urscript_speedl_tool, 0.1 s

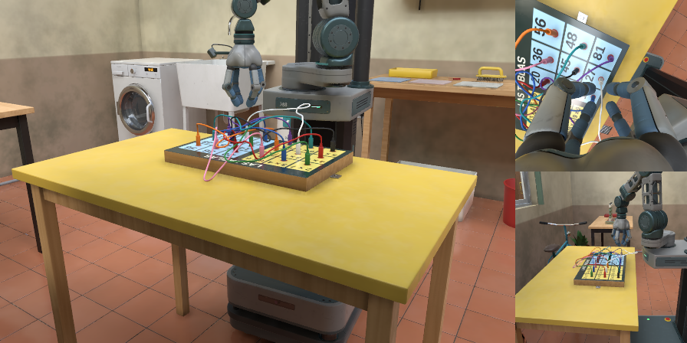R -40 200 1309, -1 100 0, 83 1 55, 32, tips 0 -26 158, 25 0 158, 0 26 158, -26 0 158. Base. Camera 349, 0 31 95, 100 1 0

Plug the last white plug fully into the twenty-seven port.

speedl(in_tool([-0.002, 0.000, -0.145, 0.00, 0.00, 0.00]), a=5)
rq_move(173)
set_thumb([0.000, -0.077, 0.000])
set_index([0.070, 0.000, 0.000])
set_middle([0.000, 0.070, 0.000])
set_ring([-0.080, 0.000, 0.000])
set_base([0.000, 0.000, 0.00])
